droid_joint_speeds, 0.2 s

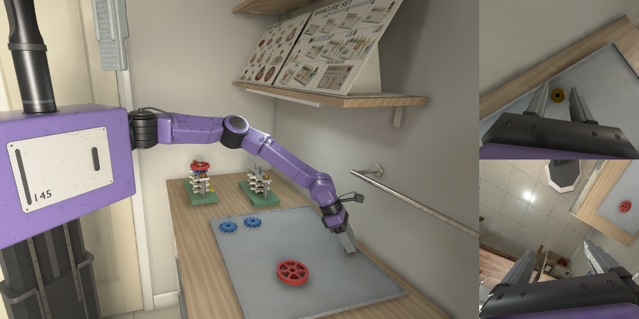R joints 157 -1 16 49 48 -139 67, 508 -166 581, 0 0 -100, 0 100 0, 94. L joints 86 59 59 55 102 33 -9, 637 569 39, 52 7 -85, 14 -99 0, 41. Torso joints 834. Base. Camera 764 -285 572, -52 80 -30, 84 55 1

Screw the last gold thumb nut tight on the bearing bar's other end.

[0.01, 0.01, 0.00, 0.02, -0.01, 0.01, -0.01, 0.00, -0.08, -0.04, 0.03, -0.06, 0.05, -0.04, -0.02, 0.56, 0.000, 0.000, 0.000, 0.00]
